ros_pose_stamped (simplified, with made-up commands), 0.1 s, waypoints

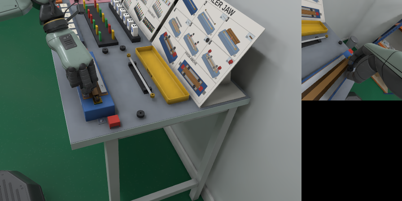R 528 -103 877, 1 0 -100, 16 -99 0, 25, tips 19 34 148, 31 79 150, 8 78 150, -13 48 79. Base. Camera 375 -690 1361, 42 61 -68, 86 -51 7
pose: {position: {x: 0.5277, y: -0.1025, z: 0.8766}, orientation: {x: 0.997, y: 0.080, z: 0.006, w: 0.001}}
gripper: {position: 0.0252}
thumb: {thumb_x: 0.0192, thumb_y: 0.0342, thumb_z: 0.1482}
index: {index_x: 0.0308, index_y: 0.0786, index_z: 0.1499}
middle: {middle_x: 0.0084, middle_y: 0.0784, middle_z: 0.1499}
ring: {ring_x: -0.0135, ring_y: 0.0484, ring_z: 0.0793}
base: {forward: 0.0000, left: 0.0000, turn_left: 0.000}

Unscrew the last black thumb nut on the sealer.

pose: {position: {x: 0.5293, y: -0.1016, z: 0.8765}, orientation: {x: 0.995, y: -0.099, z: 0.000, w: -0.001}}
gripper: {position: 0.0254}
thumb: {thumb_x: 0.0194, thumb_y: 0.0347, thumb_z: 0.1482}
index: {index_x: 0.0308, index_y: 0.0776, index_z: 0.1499}
middle: {middle_x: 0.0084, middle_y: 0.0764, middle_z: 0.1499}
ring: {ring_x: -0.0135, ring_y: 0.0484, ring_z: 0.0794}
base: {forward: -0.0011, left: 0.0000, turn_left: 0.000}
